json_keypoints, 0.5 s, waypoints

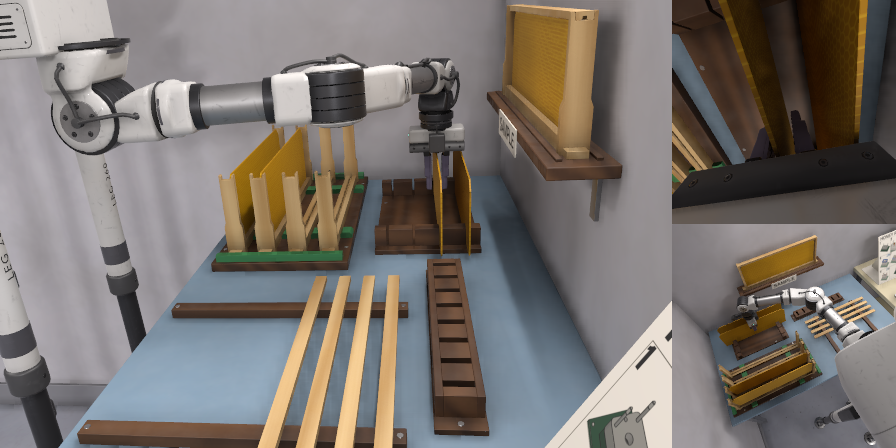R 763 350 84, 0 0 -100, 100 -1 0, 21. Base. Camera 714 -818 458, -14 92 -36, 99 12 -7
{"arm": {"points": [763.3, 350.0, 203.9, 743.0, 350.0, 83.9, 783.6, 349.7, 83.9]}, "base": [0.0, 0.0, 0.000]}

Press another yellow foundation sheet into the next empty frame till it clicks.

{"arm": {"points": [762.9, 350.1, 200.4, 753.7, 349.2, 80.3, 773.7, 349.2, 80.5]}, "base": [-0.2, 0.0, 0.000]}
